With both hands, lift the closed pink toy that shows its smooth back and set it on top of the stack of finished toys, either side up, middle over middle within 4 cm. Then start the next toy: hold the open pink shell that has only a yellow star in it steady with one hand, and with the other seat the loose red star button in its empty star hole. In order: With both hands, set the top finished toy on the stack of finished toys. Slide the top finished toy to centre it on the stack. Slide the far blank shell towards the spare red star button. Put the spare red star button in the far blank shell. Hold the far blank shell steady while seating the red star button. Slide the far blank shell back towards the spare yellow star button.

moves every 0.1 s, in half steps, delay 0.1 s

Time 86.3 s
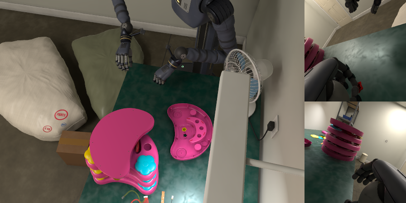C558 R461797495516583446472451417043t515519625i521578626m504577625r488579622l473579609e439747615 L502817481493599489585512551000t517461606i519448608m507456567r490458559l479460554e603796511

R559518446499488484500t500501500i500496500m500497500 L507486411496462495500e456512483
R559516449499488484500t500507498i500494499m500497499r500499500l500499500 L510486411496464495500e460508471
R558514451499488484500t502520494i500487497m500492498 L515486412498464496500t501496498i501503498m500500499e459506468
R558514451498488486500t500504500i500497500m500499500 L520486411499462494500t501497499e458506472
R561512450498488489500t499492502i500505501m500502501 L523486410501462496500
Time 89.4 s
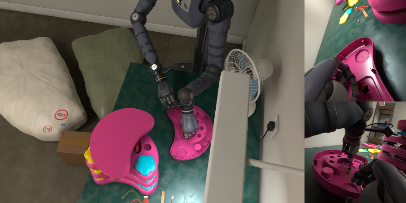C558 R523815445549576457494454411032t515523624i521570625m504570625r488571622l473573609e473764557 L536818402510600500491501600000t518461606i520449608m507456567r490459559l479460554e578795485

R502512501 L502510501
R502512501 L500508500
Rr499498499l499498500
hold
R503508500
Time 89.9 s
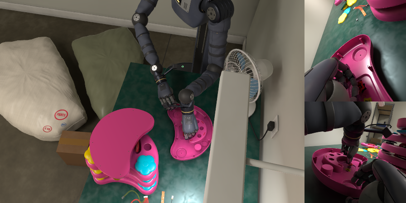C558 R523817445548576456494453412032t515523624i521570625m504570625r488572622l473575609e475766557 L536821402509600499492501600000t518461606i520449608m507456567r490459559l479460554e579796487

Rr500498500l499497500
R502506501501500498500r500499500l499497500
R502504501l499497500
Rt500504500i500496500m500496500r500495500l500494500
Rl500494500
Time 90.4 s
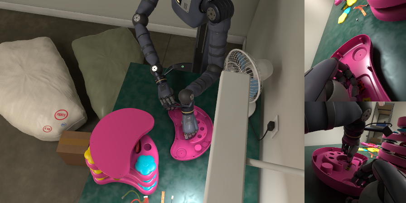C558 R523818445548576456493453412032t515523624i521570625m504570625r487570621l472572609e475767558 L536821402509600499492501600000t518461606i520449608m507456567r490459559l479460554e579796487

Rt500504500i500496500m500495500l500495500
Rt500503500i500496500m500495500r501500500l500495500
Rt500503500i500496500m500495500l500495500 L500500500
Rt500503500i500496500m500495500r500501500l500495500
Rt500504500i500496500m500495500l500495500
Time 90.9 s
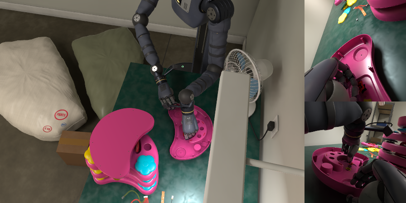C558 R523818445548576457493454412020t515529624i521563625m504564625r488567622l472563609e475767557 L536821402509600499492501600000t518461606i520449608m507456567r490459559l479460554e579796487

Rt500504500i500496500m500495500l500495500
Rt500504500i500495500m500495500l500495500
Rt500504500i500495500m500494499l500495500
Rt500499500i500495500m500494499l500496500
Ri500495500m500494500
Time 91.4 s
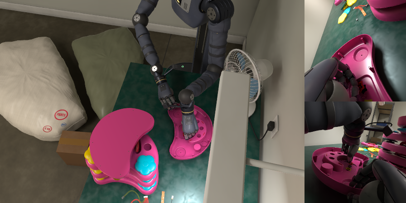C558 R523818445548576457493454412008t515533624i521556625m504556626r487567622l472555609e475767557 L536821402509600499492501600000t518461606i520449608m507456567r490459559l479460554e579796487

Rt501502500i500499500m499500500l500498500
Rt501508499i500498499m500500499l500499500
Rm500500499r500499500l500498500
Rt501508498i500498499
Rt501508498m500498499
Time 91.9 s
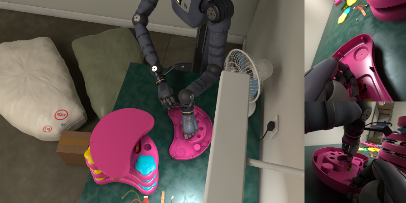C558 R523818445548576457493454412003t515535624i521552625m504554625r487568622l472552609e475767557 L536821402509600499492501600000t518461606i520449608m507456567r490459559l479460554e579796487

Rt501508497i500497499m500497499
Rt501509497r501498499
Rt501510496i499496498m500496498r501497499
Rt502512496i499495498
Rr500498499 L500500500500502500500
L499504502499506502500
L499506502499508504500
L500506503499508504500
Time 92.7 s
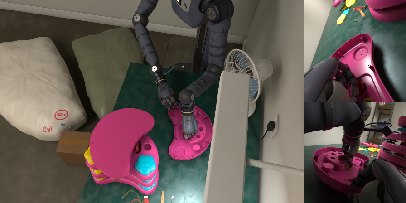C558 R523818445548576457494454412001t515536624i521551625m504554625r487568621l473551609e475767557 L536822402508600499495502600000t518461606i520449608m507456567r490459559l479460554e580796487

L500504500499508504500i500503499
L500504500500506503500
Lt500496498i500504498
L500502500500502500500t500495498m500499499r500499499l500499499
Li501504497m500499498r500499498
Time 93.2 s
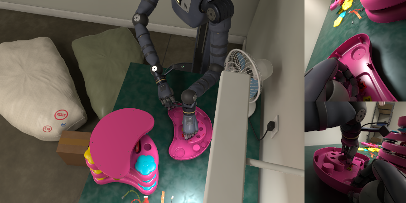C558 R523818445548576457494454412001t515536624i521552625m504554625r487568621l473551609e475767557 L535822402506600498500502600000t518461606i519449608m507456566r490459559l479460553e582796488

Lt501494497i501505497m500499498l500499498
Lt501494497i501506497m500499498r499499498
hold
Lm500500499
L497504498501498496500t500497499i500502499m500500499r500499499l500499499
L494508495503498492500t500498499i500501499m500501501r500500501l500500501
L494510495504498491500m500501503r500501502l501501502
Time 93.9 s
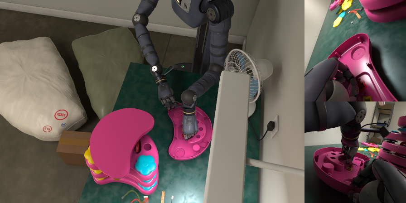C558 R523818445548576457494454412001t515536624i521552625m504554625r487568621l473551609e475767557 L535823402507600499500501600000t517460606i519450608m507455563r490457556l478458551e582796488

L495510496503498492500m500501504r500501503l501501503
L500508497r500501503l501501502
L501506498501500498500i501501499r500500503
Rt501510497m500495498r500498500l500499500 Ll500500501
Lm499500501l500500501
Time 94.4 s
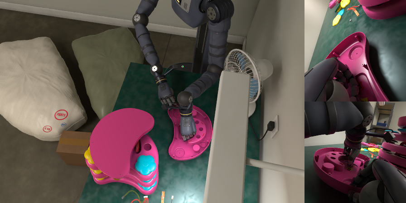C558 R523818445548576457494454412001t515537624i521552625m504554625r487568621l473551609e475767557 L534824401513599500498500600000t517460606i519449607m507456567r490459558l479460554e579795486

Lt501499499
Lm500500501
L502508497
hold
hold
Ri500493497r501497499
hold
L502510497
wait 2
L501504498
L501496498
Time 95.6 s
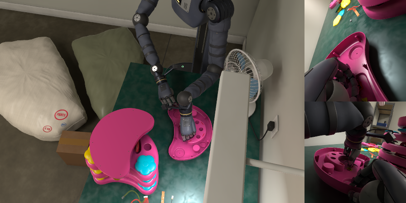C558 R523818445548576457494454412001t515537624i521552625m504554625r487569622l473550609e476767557 L534824401513599499498501600000t518461606i520450607m507456568r490459559l478460555e579795486

L500482497
L498468496
L496462499i500500499
L494464501
L496472499
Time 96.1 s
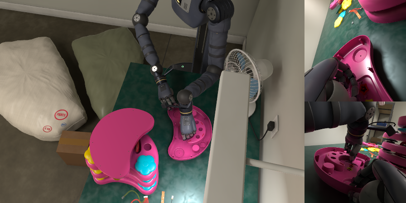C558 R523818445548576457494454412001t515537624i521552625m504554625r487568621l473550609e475767557 L534819401513599500498500600000t518461606i520449607m507456568r490459560l478460555e578795484

L498482499i500501500
Li500502500
hold
hold
Lt500498499
Rt501508497i499495498m500496498r500499500
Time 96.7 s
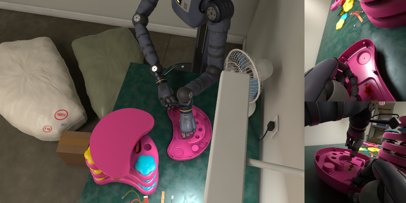C558 R523818445548576457494454412001t515537624i521552625m504553625r487568621l473550609e475767557 L533815401513599501499499600000t518460606i520449607m507456568r490459560l478460555e577794482

Rt500503499i500498499m500499499
Rt500499500i500501500m500501500r500501500l500501500 L499498502
Rt500498500i500502500m500502500r500502500l500503500
Rt500497500i500503500m500504500r500504500l500504500
Rt500496500i500504500m500505500r500505500l500505500 L500500500
Rt500493500i500510500m500510500r500507500l500514500
Rt501496500r500503500
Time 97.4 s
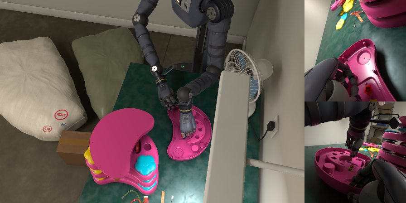C558 R523818445548576457493454412009t514533624i521555625m504558625r487572622l473554609e475767557 L533815401513599501499499600000t517460606i520449607m507456568r490459560l478460555e577794482

Ri500507500r500499500l499509500
Ri500503501r500495500l500504500
Rr500494500l500503500
Rt500499500r500494500
Rr500495500 Li500502499
